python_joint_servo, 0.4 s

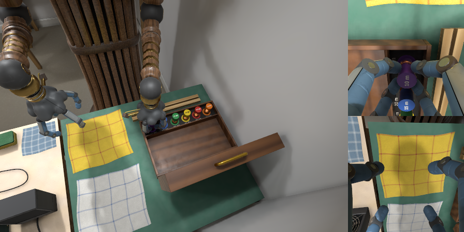R joints -24 -23 22 128 17 -105 -37, 364 -237 201, 0 14 -99, 70 70 10, 111, tips 0 -65 179, 65 0 179, 0 66 179, -65 0 179. L joints 3 -10 -21 103 -4 -94 63, 435 95 84, 0 1 -100, -71 -71 0, 31, tips 0 26 178, 24 -1 179, 0 -24 179, -26 -2 179. Torso joints 632. Camera 839 -25 922, -43 25 -87, 35 93 9
right.servo_j([-0.419, -0.408, 0.387, 2.242, 0.302, -1.841, -0.644])
right.gripper.move(0.111)
right.move_thumb(0.000, -0.065, 0.179)
right.move_index(0.065, 0.000, 0.179)
right.move_middle(0.000, 0.066, 0.179)
right.move_ring(-0.065, 0.000, 0.179)
left.servo_j([0.046, -0.179, -0.368, 1.801, -0.069, -1.633, 1.098])
left.gripper.move(0.031)
left.move_thumb(0.000, 0.026, 0.178)
left.move_index(0.024, -0.001, 0.179)
left.move_middle(0.000, -0.024, 0.179)
left.move_ring(-0.026, -0.002, 0.179)
torso.move(0.632)

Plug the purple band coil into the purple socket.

right.servo_j([-0.429, -0.314, 0.420, 2.158, 0.280, -1.857, -0.681])
right.gripper.move(0.112)
right.move_middle(0.000, 0.065, 0.179)
left.servo_j([0.018, -0.160, -0.380, 1.937, -0.065, -1.769, 1.013])
left.gripper.move(0.055)
left.move_thumb(0.000, 0.038, 0.178)
left.move_index(0.038, 0.000, 0.178)
left.move_middle(0.000, -0.037, 0.178)
left.move_ring(-0.037, -0.001, 0.178)
